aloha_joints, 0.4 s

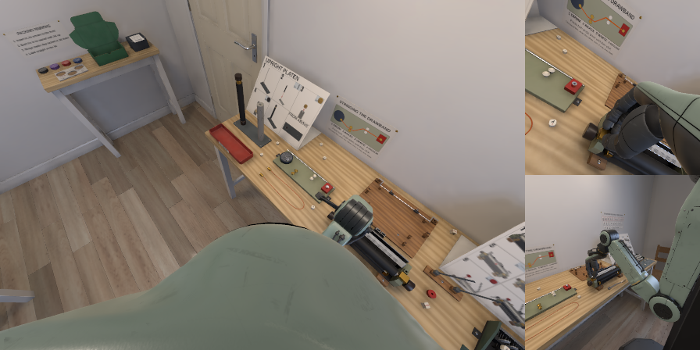R joints 39 -4 135 -1 -97 6, 408 -237 101, -1 7 -100, 72 -69 -5, 6, tips 20 41 148, 31 67 150, 8 66 150, -13 48 80. Torso joints 614. Base. Camera 99 10 801, 54 8 -84, 15 -99 0
[0.673, -0.072, 2.363, -0.018, -1.694, 0.100, 0.05, 0.020, 0.041, 0.148, 0.031, 0.067, 0.150, 0.008, 0.066, 0.150, -0.013, 0.048, 0.080, 0.614, 0.000, 0.000, 0.000]

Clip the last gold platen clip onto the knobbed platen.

[0.673, -0.078, 2.356, -0.018, -1.681, 0.100, 0.00, 0.020, 0.048, 0.149, 0.031, 0.062, 0.150, 0.008, 0.063, 0.150, -0.013, 0.048, 0.080, 0.614, 0.000, 0.000, 0.000]
